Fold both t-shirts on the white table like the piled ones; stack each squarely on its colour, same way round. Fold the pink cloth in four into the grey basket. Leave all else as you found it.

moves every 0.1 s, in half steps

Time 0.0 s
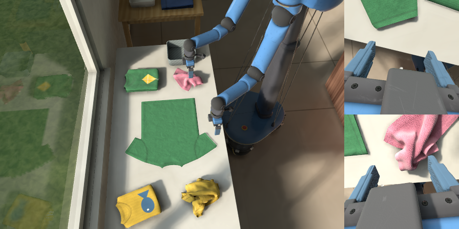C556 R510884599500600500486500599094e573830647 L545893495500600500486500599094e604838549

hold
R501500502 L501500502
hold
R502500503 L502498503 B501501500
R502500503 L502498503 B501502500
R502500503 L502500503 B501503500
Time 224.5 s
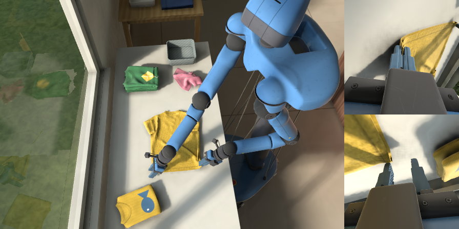C556 R448915431449585484508486401036e522828496 L520914445433574497426433506004e638859458

hold
hold
hold
hold
R503484501499502498500
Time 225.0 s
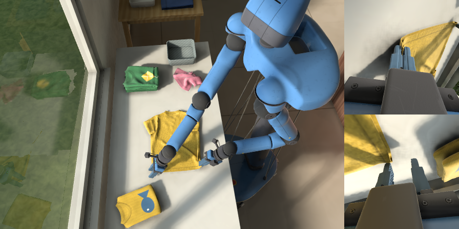C556 R448915431449585484508486401036e522828496 L520914445433574497426433506004e638859458

R506468503496506498500
R510462508495508496503
R513454511494510494500
R515452514494512494500
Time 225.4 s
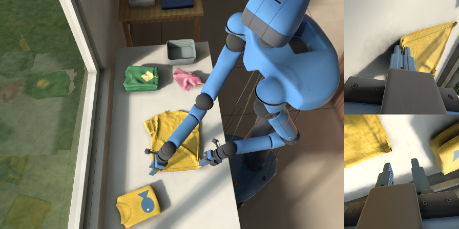C556 R450907433451586484501483401039e528841503 L520914445433574497426433506004e638859458

R519462521494516494500
R522472526493520492500
R528476535493522492500
R529478545491524493500
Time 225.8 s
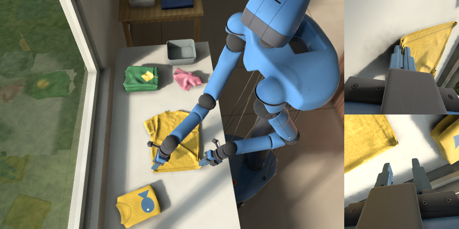C556 R455899439454588487487478403039e533848509 L520914445433574497426433506004e638859458

R535480556491526493500
R539480565493528492500
R543482572493530492500
R545486580490530492503
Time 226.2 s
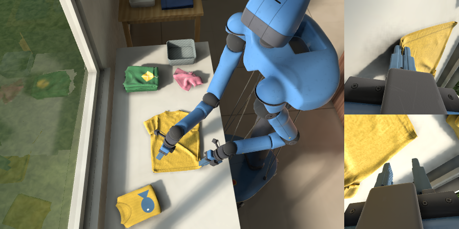C556 R464895453456589490466473410039e540858519 L520914445433574497426433506004e638859458

R548488585490530492500
R549490587492530491500
R551492586492532491500
R552494583490532492500
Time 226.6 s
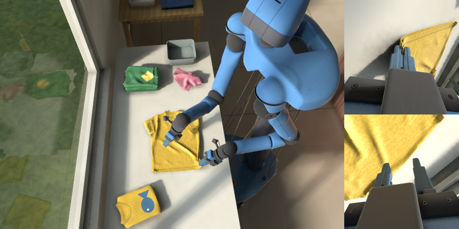C556 R474892471460591493445470423042e548866531 L520914445433574497426433506004e638859458

R553498578492532491500
R550500573492534491500
R549502567494534490500
R549504564495532491500
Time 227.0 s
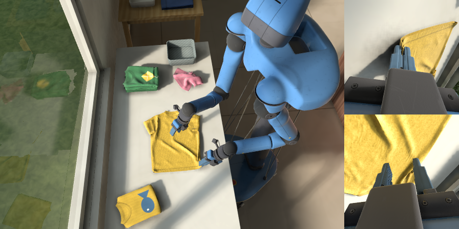C556 R486892488465594496425470441042e557870542 L520914445433574497426433506004e638859458

R548504562495532491500
R548504562494532490500
R547506560496532489500
R547508556497530490500
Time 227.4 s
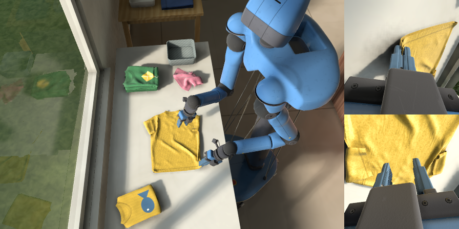C556 R496893501471596500411473462042e565872551 L520914445433574497426433506004e638859458

R545508552495528491500
R546508550495528491500
R545510548496528493500
R544512546496526493503
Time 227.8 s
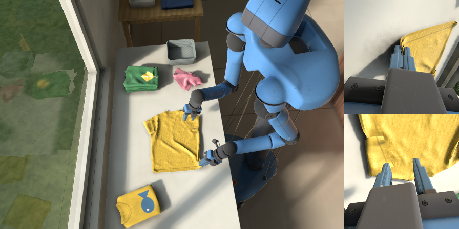C556 R506895513477597501404478483042e574873559 L520914445433574497426433506004e638859458

R539512542496524493500
R537512539496522493500
R535512535496520493500
R533512532498520492500
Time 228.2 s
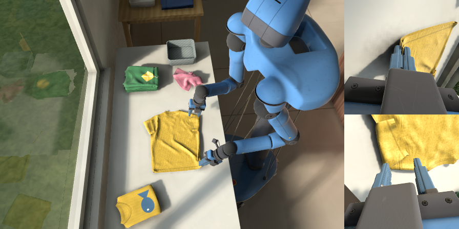C556 R515897521482598501402482500045e583872566 L520914445433574497426433506004e638859458

R530512527499518494500
R524510521498514497500
R514504512
R505500504499502498500
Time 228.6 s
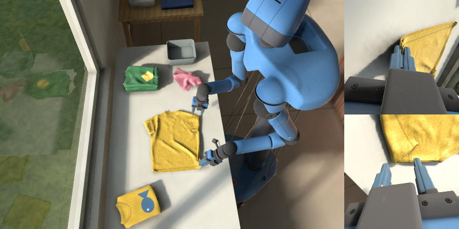C556 R520899526486599502402486511045e588870569 L520914445433574497426433506004e638859458

hold
hold
hold
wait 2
R499500498
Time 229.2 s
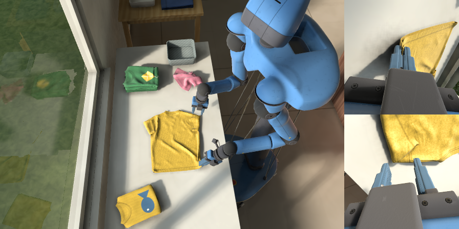C556 R520899526486599501402486511045e588870569 L520914445433574497426433506004e638859458

hold
hold
R500500500500502500500
R497500499500508500500
